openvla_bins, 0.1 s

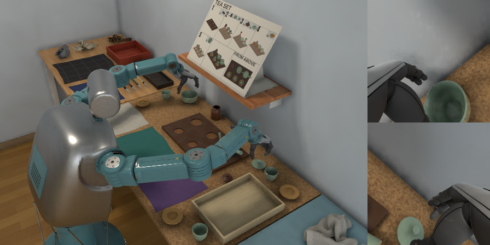R 335 142 1564, -1 81 59, 86 -29 42, 63, tips 16 13 124, 21 103 125, 4 79 125. L 25 -188 1982, -2 81 59, -81 33 -48, 96, tips 15 17 119, 21 -111 121, 4 -112 121. Base. Camera 1098, 1 -81 -59

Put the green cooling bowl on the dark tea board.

130 128 129 128 128 127 154 128 129 128 128 128 128 128 128 128 129 129 128 128 128 128 255 128 122 130 128 133 130 128 131 129 128 128 128
